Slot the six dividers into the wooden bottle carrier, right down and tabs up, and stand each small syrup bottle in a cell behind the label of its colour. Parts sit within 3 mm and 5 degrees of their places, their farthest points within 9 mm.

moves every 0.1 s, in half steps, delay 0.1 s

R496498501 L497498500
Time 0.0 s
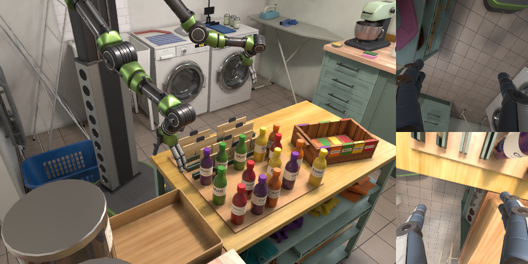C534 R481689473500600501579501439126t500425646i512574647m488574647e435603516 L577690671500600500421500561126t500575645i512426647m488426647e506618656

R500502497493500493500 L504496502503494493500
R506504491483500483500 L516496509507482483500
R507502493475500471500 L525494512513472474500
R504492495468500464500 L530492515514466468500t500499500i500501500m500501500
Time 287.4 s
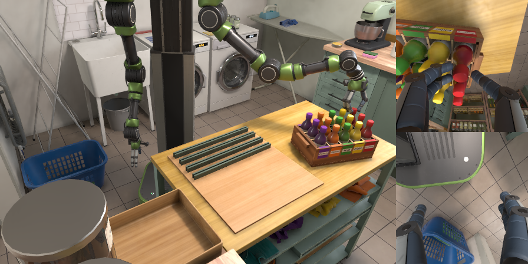C534 R413808620500600491494491401126t500425646i512574647m488574647e417679654 L693677557502595470597505523033t500526646i512475647m488476647e596646596

hold
hold
hold
hold
L498500500
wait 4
L498474502
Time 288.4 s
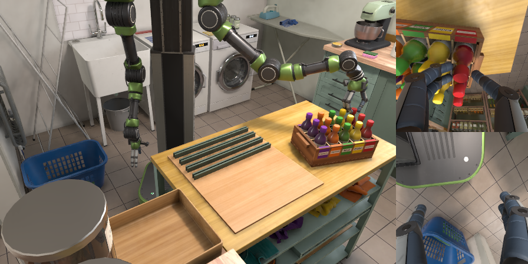C534 R413808620500600491494491401126t500425646i512574647m488574647e417679654 L693677557502596470597505523033t500526646i512475647m488476647e596646596

L498448502
L496414504
L490392506t500504500i500497500m500496500
L470384512t500512500i500488500m500488500
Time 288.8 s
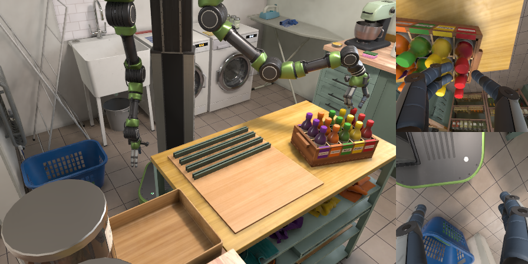C534 R413808620500600491494491401126t500425646i512574647m488574647e417679654 L693669557502596470597505523033t500526646i512475647m488476647e597644595

L446388520t500518500i500482500m500482500
L422400528
L406414534
L396424538
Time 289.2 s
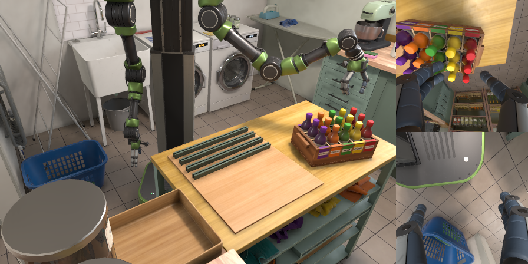C534 R413808620500600491494491401126t500425646i512574647m488574647e417679654 L685652559503595470597505523067t500543646i512459647m488459647e597643595

L394432540
L404442536
L420452532
L446470522
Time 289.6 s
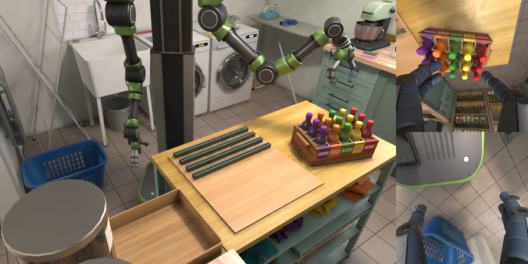C534 R413808620500600491494491401126t500425646i512574647m488574647e417679654 L670642565503595470597504523070t500544646i512457647m488457647e594649597

L470482512
hold
hold
hold
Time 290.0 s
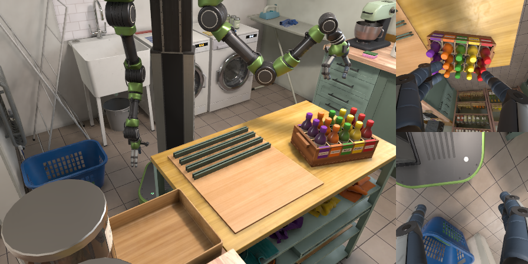C534 R413808620500600491494491401126t500425646i512574647m488574647e417679654 L665639567502595470597505523070t500544646i512457647m488457647e593650597

hold
hold
hold
hold
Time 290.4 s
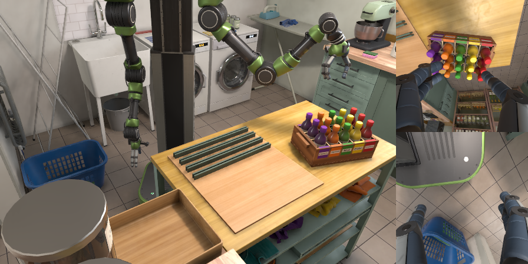C534 R413808620500600491494491401126t500425646i512574647m488574647e417679654 L665639567502596470597505523070t500544646i512457647m488457647e593650597

hold
hold
hold
hold
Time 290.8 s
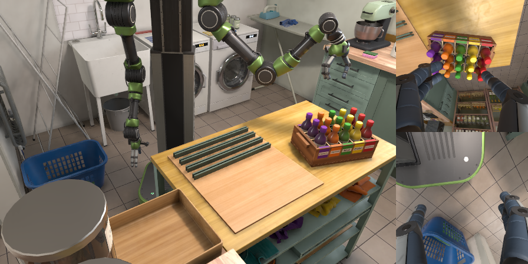C534 R413808620500600491494491401126t500425646i512574647m488574647e417679654 L665639567502596470597505523070t500544646i512457647m488457647e593650597

done
